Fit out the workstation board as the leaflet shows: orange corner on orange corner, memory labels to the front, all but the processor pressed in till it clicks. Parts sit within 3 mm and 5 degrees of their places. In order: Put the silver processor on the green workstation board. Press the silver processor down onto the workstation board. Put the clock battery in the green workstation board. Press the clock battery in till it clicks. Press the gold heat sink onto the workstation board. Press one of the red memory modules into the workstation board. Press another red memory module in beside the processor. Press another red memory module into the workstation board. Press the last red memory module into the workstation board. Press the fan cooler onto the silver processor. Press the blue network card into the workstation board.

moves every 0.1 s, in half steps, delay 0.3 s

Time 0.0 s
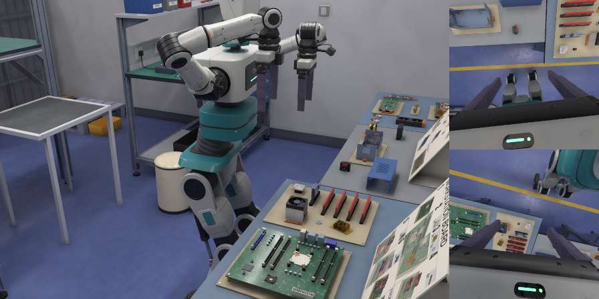C523 R530608591500600500536500593128e460561573 L569626645500600500464500407128e589575716

hold
B500500498
B500500493
B500500485
B500500478
R499500499 L499500499 B500500470
B500500463
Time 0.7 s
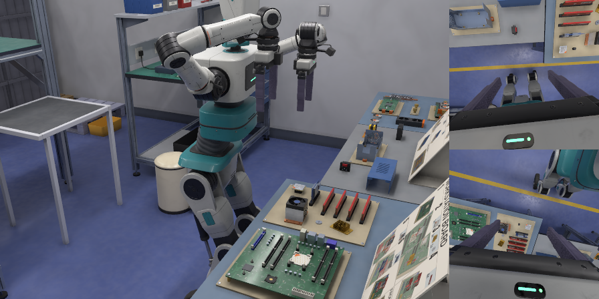C523 R528608590500600500537500593128e459561573 L569626644500600500463500407128e589575715

B500500457
B500500451
B500500445
R497500500 B500500440
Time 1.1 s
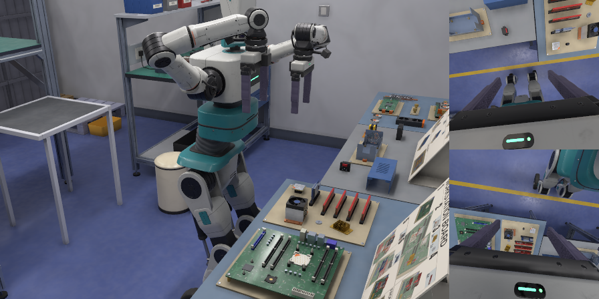C523 R516608587500600500547500588128e444561577 L562626635500600500453500412128e590575703

L499500499 B500500435
B500500430
B500500426
B500500423
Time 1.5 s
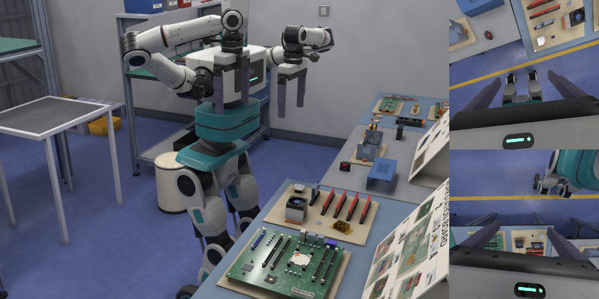C523 R496608584500600500563500578128e424561588 L551626623500600500437500422128e590575685

B500500421
B500500419
B500500417
B500500416
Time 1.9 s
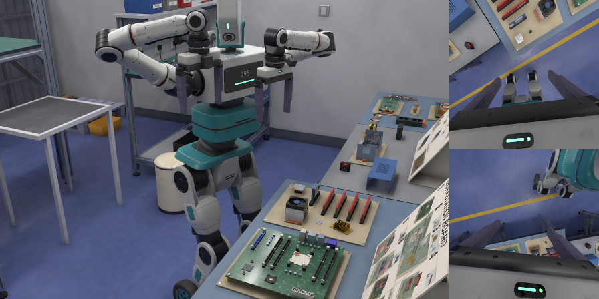C523 R471608585500600500579500561128e401561606 L532626611500600500421500439128e585575662

B500500416
B500500417
B500500419
B500500421
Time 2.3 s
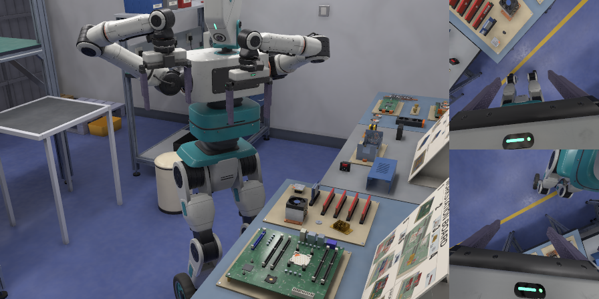C523 R447608592500600500591500542128e386561624 L513626603500600500409500458128e577575644

B500500424
B500500427
B500500430
B500500435
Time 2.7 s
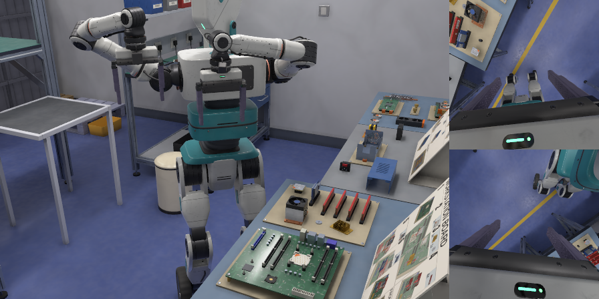C523 R421608608500600500599500516128e370561659 L488626601500600500401500484128e558574620

B500500440
B500500446
B500500451
R501500499 B500500458
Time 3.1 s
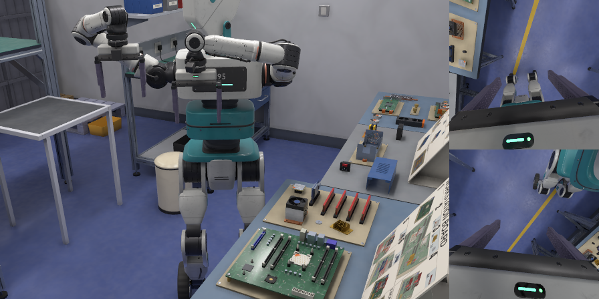C523 R405608624500600500600500496128e365561684 L469626603500600500400500504128e542574608

B500500464
L501500499 B500500471
B500500479
B500500486
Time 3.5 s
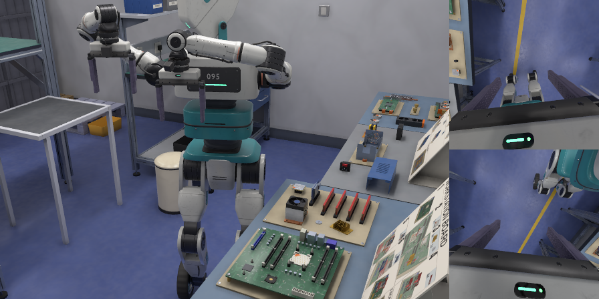C523 R397608635500600500599500483128e365561700 L457626607500600500401500517128e531574602

R501500499 L503500500 B500500493
B505500498
B517500500
B532500500
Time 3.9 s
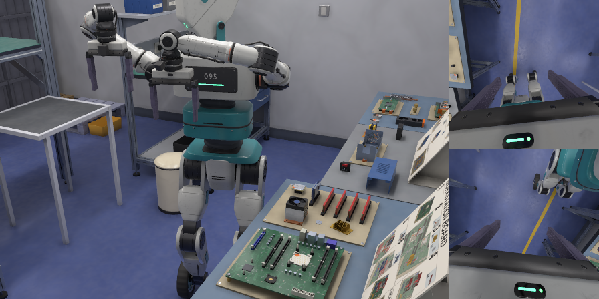C523 R394608640500600500598500479128e366561706 L453626608500600500402500521128e527574600

B546500499
B555500499
B558500499
B557500499
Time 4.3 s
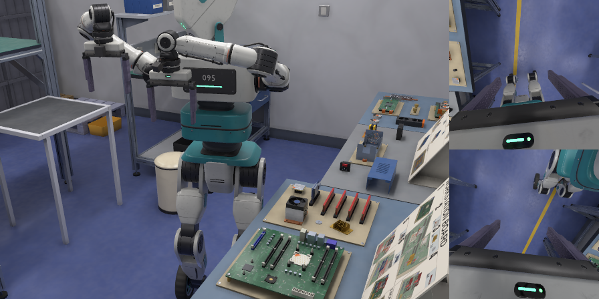C523 R393608631500600500598500478128e364561699 L452626600500600500402500522128e525574593

B551500499
B541500499
B528500500
B512500500
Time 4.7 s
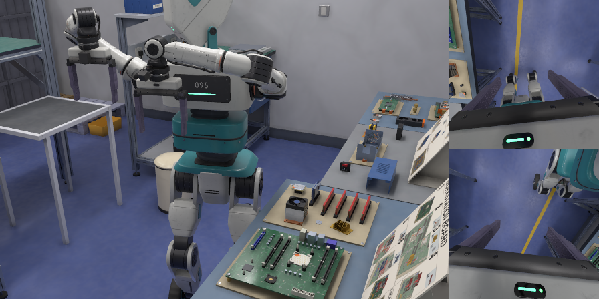C523 R386608603500600500598500478128e358561671 L445626572500600500402500522128e518575564

B502500503
B498500509
B499500516
B500500524
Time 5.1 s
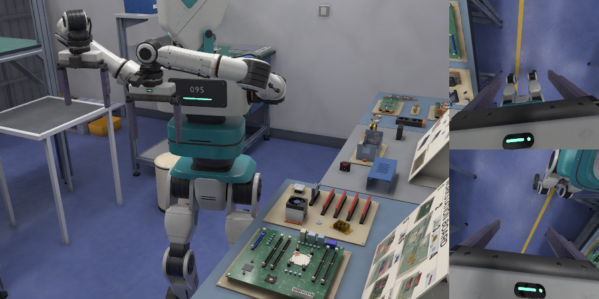C523 R385608596500600500598500478128e356561663 L444626565500600500402500522128e517575556

R500500497 B501500531
R501500499 B501500538
L501500499 B500500544
B500500550
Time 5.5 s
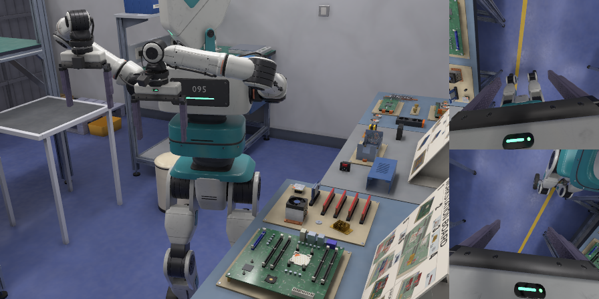C523 R388608591500600500599500484128e356561658 L449626563500600500401500516128e521575558

B500500556
B500500562
R501500499 B500500567
L501500501 B500500571
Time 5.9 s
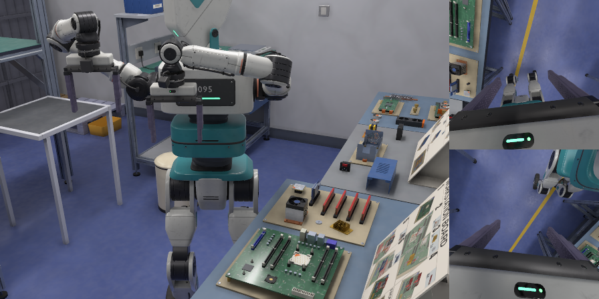C523 R399608577500600500600500500128e357561636 L463626559500600500400500500128e537575567

B500500574
B500500577
B500500580
B500500582
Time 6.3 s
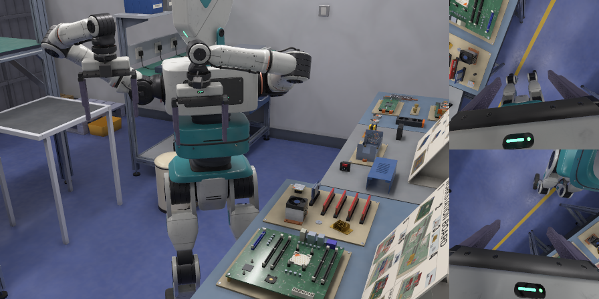C523 R417608561500600500598500521128e363560610 L483626558500600500402500479128e553575581

B500500583
B500500583
B500500583
B500500583
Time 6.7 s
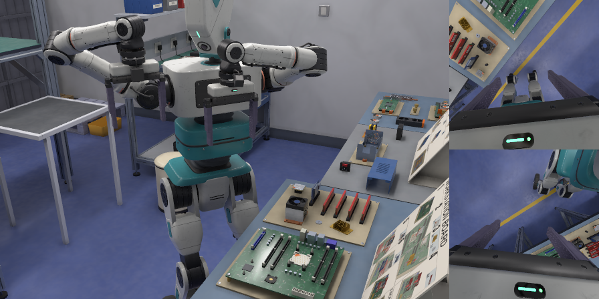C523 R437608549500600500591500542128e373560589 L503626560500600500409500458128e565575595

B500500581
B500500579
B500500576
B500500573
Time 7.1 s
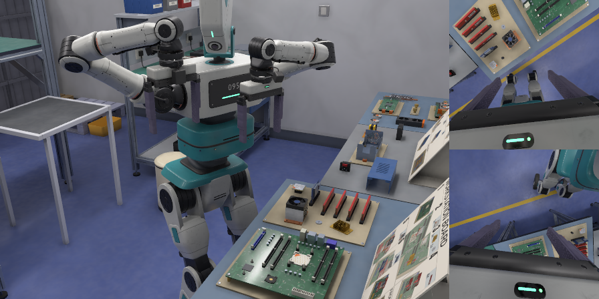C523 R464608542500600500577500563128e392560563 L525626569500600500423500437128e576575618

B500500568
B500500564
B500500559
B500500553
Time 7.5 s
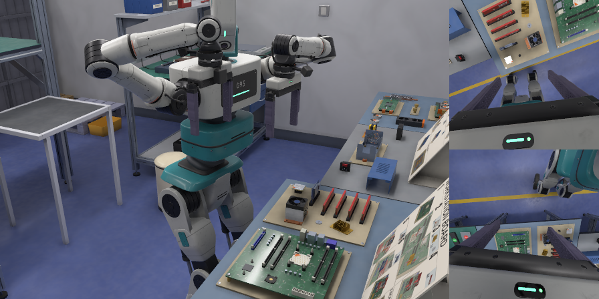C523 R492608541500600500559500581128e420560542 L544626583500600500441500419128e582575646

B500500547
B500500541
B500500535
R499500499 B500500527
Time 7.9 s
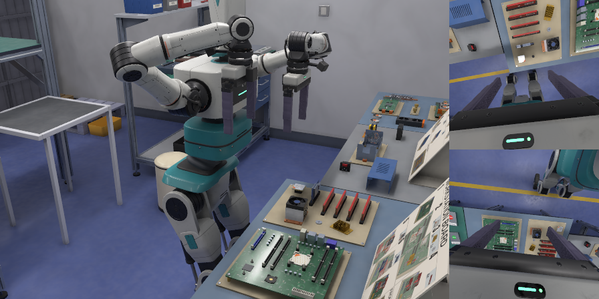C523 R510608544500600500545500589128e439560533 L555626594500600500455500411128e581575663

L499500499 B500500520
B500500513
R497500500
hold
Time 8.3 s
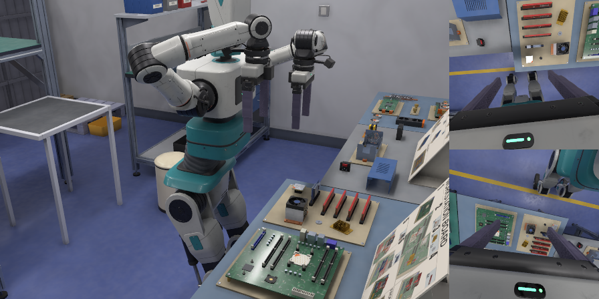C523 R519608547500600500537500593128e449560530 L559626601500600500463500407128e579575671

hold
hold
hold
L502500504
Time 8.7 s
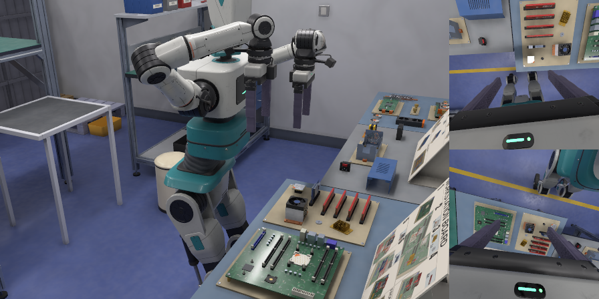C523 R520608548500600500536500593128e450561529 L560626601500600500464500407128e579575672

L502500510
L502500521
L504500531
L505500541
L507500548
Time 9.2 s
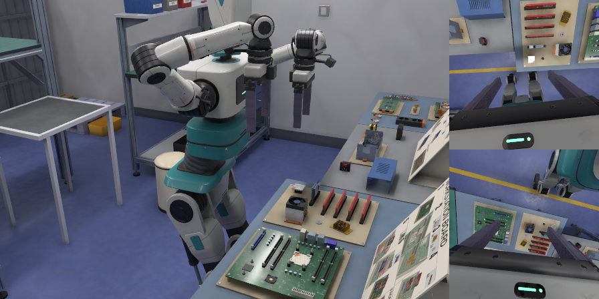C523 R520608548500600500536500593128e450561529 L560626603500600500464500407128e580575674

L507500556
L509500563
L509500569
L509500572e508490573
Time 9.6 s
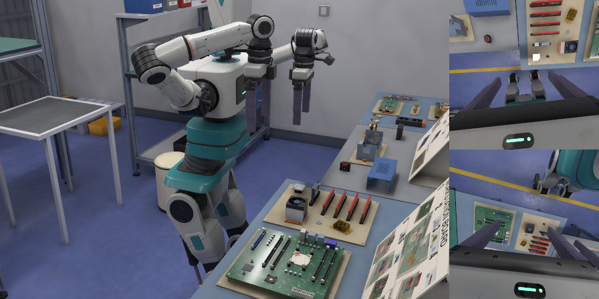C523 R520608548500600500536500593128e450561529 L561626612500600500464500407128e584575684

L509500575e499480582
L509498578e498490578
L511498576e501506575
L511500573e499512571
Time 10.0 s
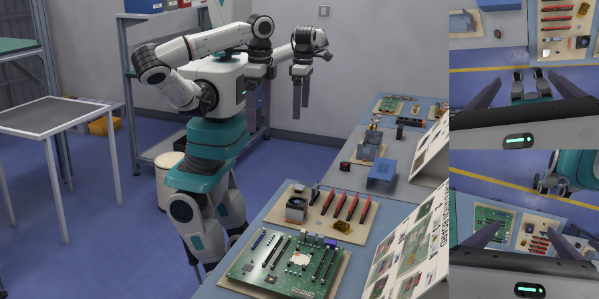C523 R520608548500600500536500593128e450561529 L563626627500600499464499407128e586574700

L510500570e496514568
L509500566e492512564
L507500559
L506500552
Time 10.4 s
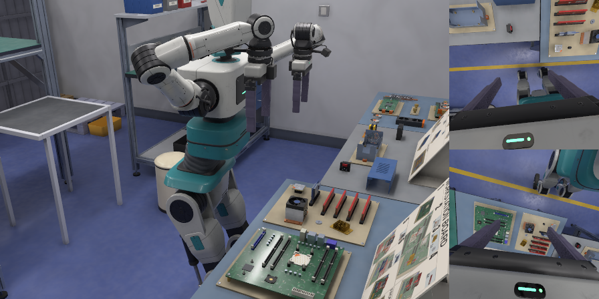C523 R520608548500600500536500593128e450561529 L565626644500600499464499407128e585576717

L505500544
L504500534
L503500523
L503500514
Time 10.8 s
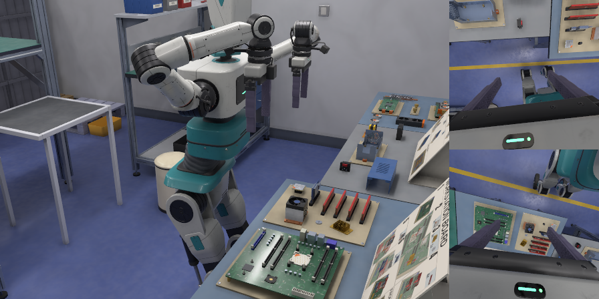C523 R520608548500600500536500593128e450561529 L567626656500600499464499407128e583579728

hold
hold
hold
hold
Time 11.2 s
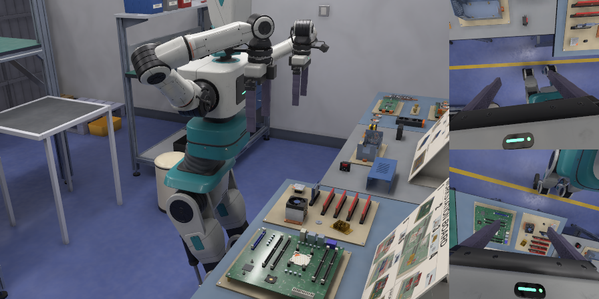C523 R520608548500600500536500593128e450561529 L567626661500600500464500407128e582580732

R499502499501504499500
R497502494503508497500
R497504489504514496500
R495506485507522496500e483518495
R494510483510528495500e479524494
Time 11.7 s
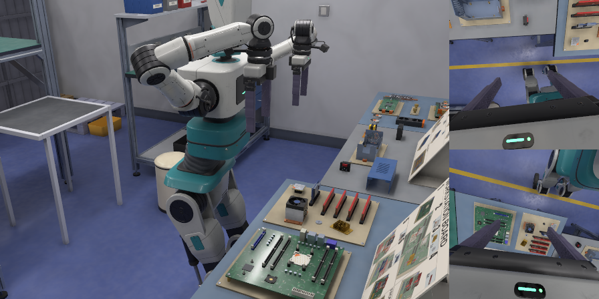C523 R519608547501600501539499592128e449562529 L567626661500600500464500407128e582580731

R494514480511530494500e476534488
R495518479514534494500e476542485
R497522483517538494500e477550484
R500526486520542494500e480556484
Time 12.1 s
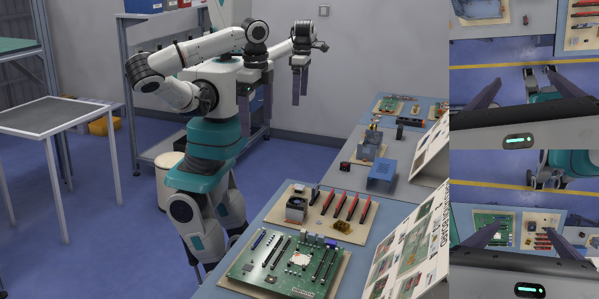C523 R518610543506600507556491583128e444568527 L567626661500600500464500407128e582580731

R505530489521542495500e484562482
R511534494524542498500e492568479
R518538501527540501500e502572477
R524540509528538502500e512572478
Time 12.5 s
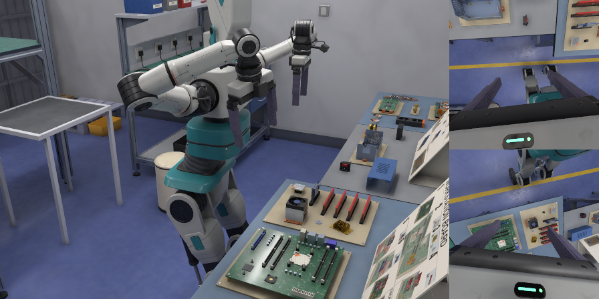C523 R518616540515597519577477559128e440581523 L567626661500600500464500407128e582580731

R532540519528536505500e523570478
R540538530527534509500e538568478
R546536538527530512500e552566477
R551532548524526515500e566564477
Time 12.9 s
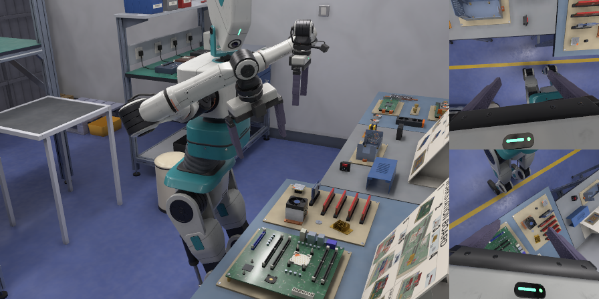C523 R524624542521592534591469528128e442596518 L567626661500600500464500407128e582580731

R554528557520522516500e574544482
R557522565515518519500e577526485
R553518569510518521500e583516491
R549514571505516521500e592506496
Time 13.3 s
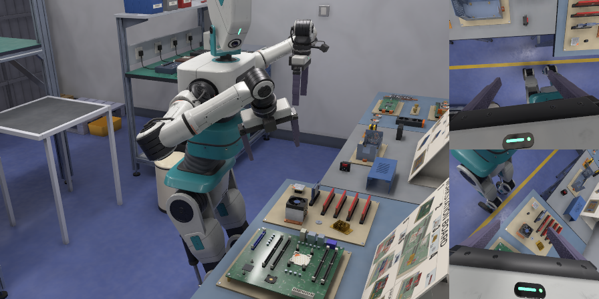C523 R534632552519587546597476504128e456609514 L567626661500600500464500407128e582580731

R543512571499514521500e591492500
R540510568492514520500e589480505
R534510563486514520500e585468509
R527510556484516517500e578462513
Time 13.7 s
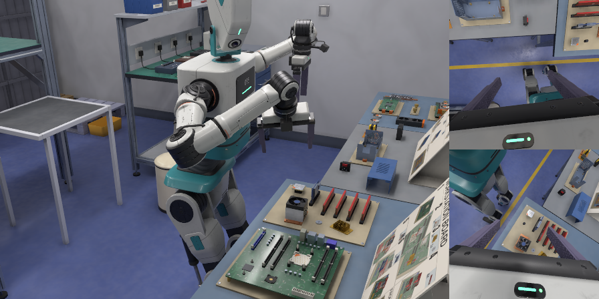C523 R545635568510587548599493491128e476611513 L567626661500600500464500407128e582580731

R523510549481516515500e568456518 Le500502500
R518510539478516512500e564450522
R516510529475516509500e553446523
R513510521475516506500e546448524
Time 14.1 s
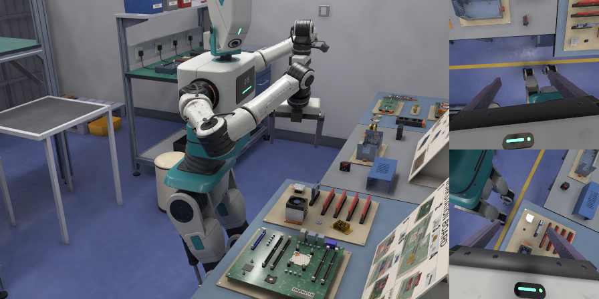C523 R552638580502594535598506480128e494603516 L567626661500600500464500407128e582580731

R510508512476516505500e539450526
R510506507477516503500e532454525
R509506503480514501500e525460523
R507504501482512499500e518464519
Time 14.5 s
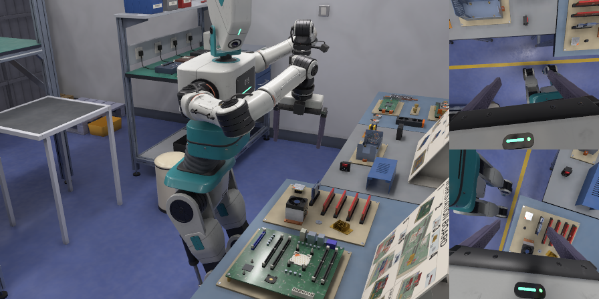C523 R554639585499598519595507469128e503594520 L567626661500600500464500407128e582580731

R504502498484510499500
R503502497490506499500e509482511
R503500497494504500500 L500500500
R501500499
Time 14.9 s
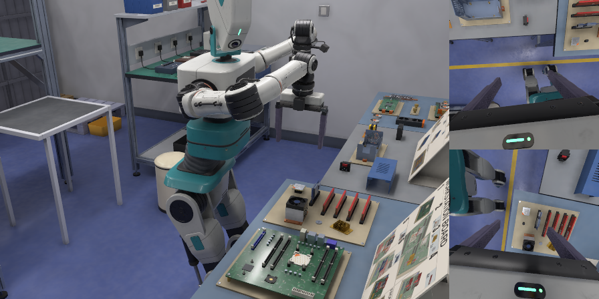C523 R556641585500600503590501457128e509584526 L567626661500600500464500407128e582580731

hold
hold
R500512503500500500460
R502526504500500500460
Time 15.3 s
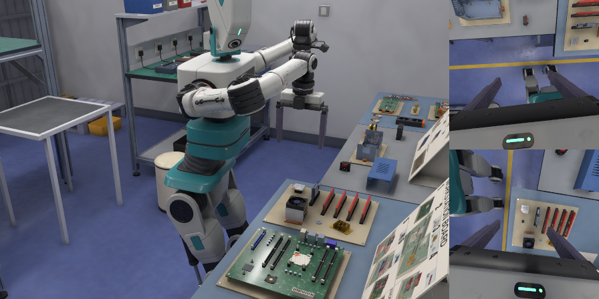C523 R556641585500600500590500456128e510582527 L567626661500600500464500407128e582580731

R503548508500500500460
R505568513
R506584517500500497460e517530502
R506592517500500497462e517534502
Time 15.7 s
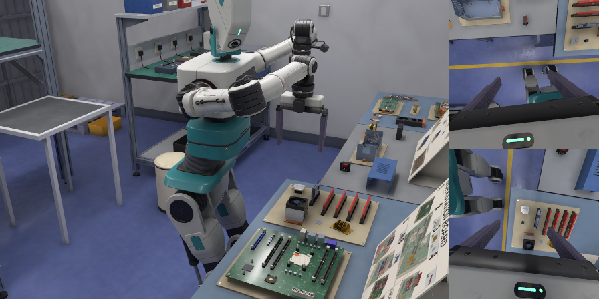C523 R557646586500600500590500455111e511585527 L567626661500600500464500407128e582580731

R507590515e520538505
R506582514e520536508
R505562510
R502542507
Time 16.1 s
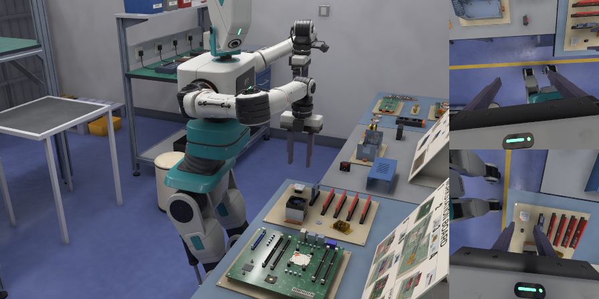C523 R558666589500600500589500455052e516592528 L567626661500600500464500407128e582580731

R500528503
R500520500
hold
R500502500
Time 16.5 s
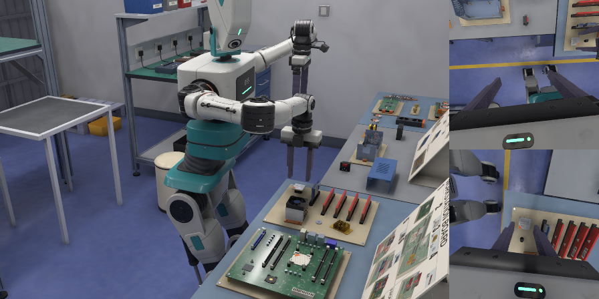C523 R559676591500600500589500455052e518597529 L567626661500600500464500407128e582580731

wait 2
R501508499
R503516497
R503522497
R501522501
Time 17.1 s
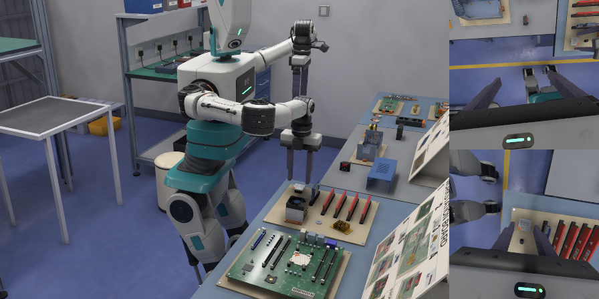C523 R559678591501600500589499455052e518598529 L567626661500600500464500407128e582580731

R501518501
R500510500500500500460
R499504499500500500460
R500502500500500500460
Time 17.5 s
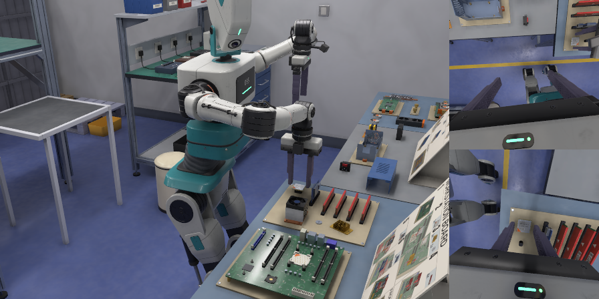C523 R559682591501600500589499455052e519601529 L567626661500600500464500407128e582580731

hold
R500500500
R500500500500500500464
R500498500
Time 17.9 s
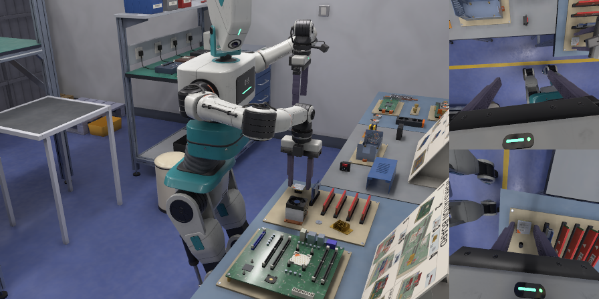C523 R559683591501600500589499455041e519601529 L567626661500600500464500407128e582580731

R499488499
R500474494500502500500
R496456475500508500500
R493444452500516500500
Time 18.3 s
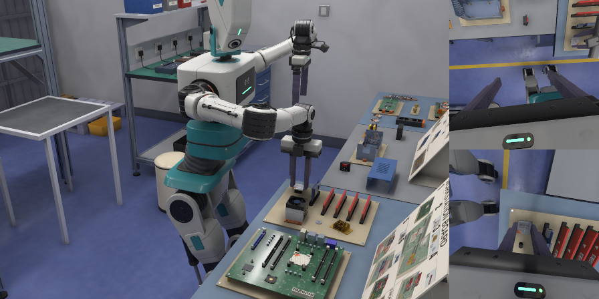C523 R559682591501600500589499455036e519601529 L567626661500600500464500407128e582580731

R488448428500530500500
R486460413500542500500
R485470403499546501500
R485478400499548501500e424490470
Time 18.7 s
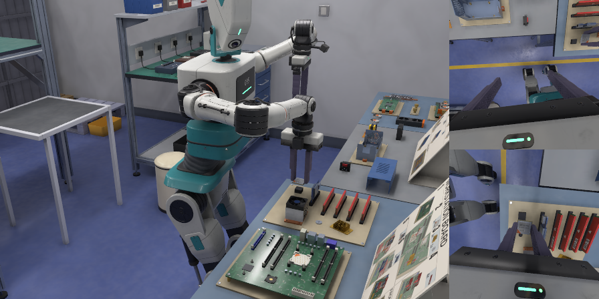C523 R558672581501600500583499444036e510596523 L567626661500600500464500407128e582580731

R486482399500548500500
R486488399499548501500
R484492397499548501500
R484494397499546501500
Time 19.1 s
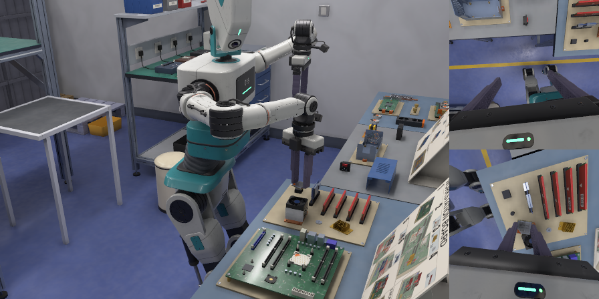C523 R555666559501600500558500418036e493595516 L567626661500600500464500407128e582580731

R484496397497546500500
R484500397497548500500
R484504397500548500500
R484506397500546500500e469502498
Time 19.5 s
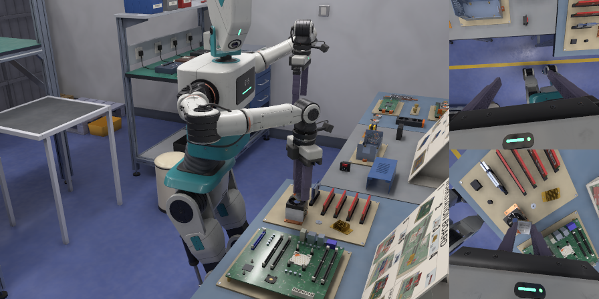C523 R551665537500600500525500403036e480597513 L567626661500600500464500407128e582580731

R484508397497546500500
R486510399497548500500
R485518400497546500500
R485524403499544499500
